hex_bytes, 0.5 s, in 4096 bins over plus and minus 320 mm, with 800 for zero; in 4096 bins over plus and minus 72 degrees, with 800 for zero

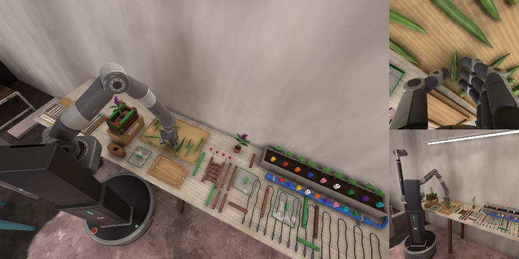R -108 1102 659, 0 100 0, 97 0 25, 25, tips 0 -25 176, 30 24 178, 0 23 178, -30 23 178. Base. Camera 1139, 5 81 58, 100 -6 0

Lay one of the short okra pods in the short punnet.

803801845800800800E488008188008007E37FF8007DE7FF8007DE7FF800800800
